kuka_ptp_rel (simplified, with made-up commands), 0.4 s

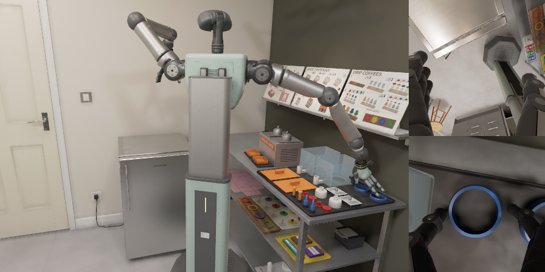R joints 11 75 -99 47 13 13 -128, 190 -824 22, 27 -26 -93, -71 -71 -1, 85, tips 0 -53 145, 23 101 130, 0 50 146, -23 99 132. L joints 1 137 9 120 -69 44 -137, 392 399 564, 0 0 -100, 0 -100 0, 126, tips 0 76 145, 23 -74 147, 0 -74 147, -23 -74 147. Torso joints 935. Base. Camera -1451 -299 728, 94 23 -27, 24 -97 1

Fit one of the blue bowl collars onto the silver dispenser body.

R: GRIP(74.6)
R: SET_thumb({thumb_x 0.0, thumb_y 4.8, thumb_z -0.2})
R: SET_middle({middle_x 0.0, middle_y -6.1, middle_z -0.1})
L: PTP_REL {A1 -0.04, A2 0.01, A3 -0.01, A4 -0.05, A5 0.01, A6 0.00, A7 -0.03}
